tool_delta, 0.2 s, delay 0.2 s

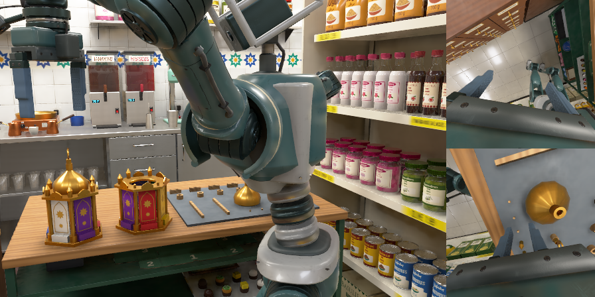R 138 430 1499, 0 100 0, -33 0 94, 34. L -276 54 659, 0 100 0, 31 0 95, 110. Base. Camera 538, 0 19 98, 100 1 0

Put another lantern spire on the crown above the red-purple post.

R419484531500500500500 L500500500 B500500500
